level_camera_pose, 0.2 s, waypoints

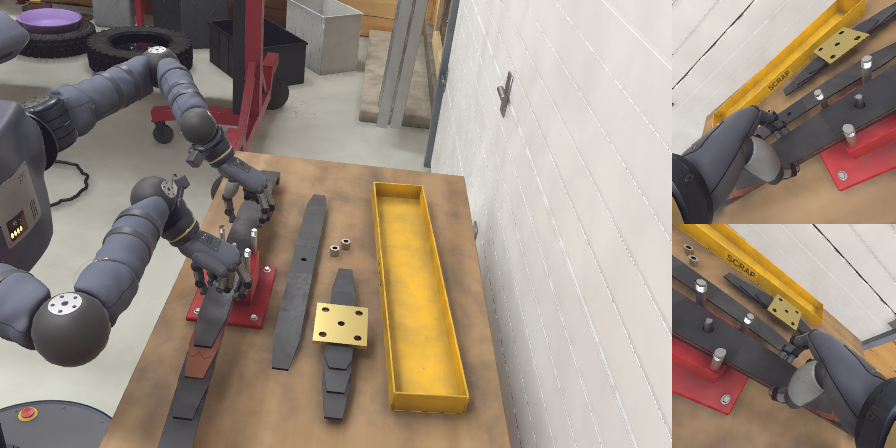R -144 783 988, 2 100 3, 100 -1 -8, 44, tips 15 16 124, 24 75 125, 6 75 125, -9 40 61, -21 39 55. L -124 784 1239, 1 100 -4, -100 1 8, 44, tips 15 -16 124, 23 -75 125, 7 -75 126, -10 -40 61, -21 -39 55. Base. Camera 892, 5 53 85, 100 -8 0
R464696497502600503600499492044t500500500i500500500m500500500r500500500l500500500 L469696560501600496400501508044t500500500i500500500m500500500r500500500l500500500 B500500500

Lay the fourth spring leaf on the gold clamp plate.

R464694497502600503600498492029t503533491i498483496m499484495r500500497l500500498 L469694560501600496400502508029t502467491i498516497m499517495r500500498l500500498
